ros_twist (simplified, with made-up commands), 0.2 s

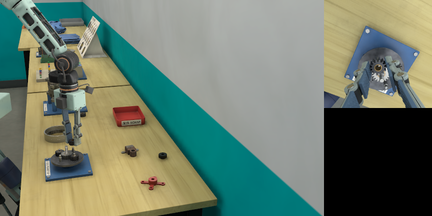R 448 -73 885, 1 -1 -100, 90 -43 1, 30. Base. Camera 921 -1327 1486, -11 93 -35, 99 12 1

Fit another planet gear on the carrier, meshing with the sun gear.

twist: {linear: {x: -0.008, y: 0.004, z: -0.012}, angular: {x: 0.02, y: 0.01, z: 0.03}}
gripper: {position: 0.017}
cmd_vel: {linear: {x: 0.000, y: 0.000}, angular: {z: 0.00}}
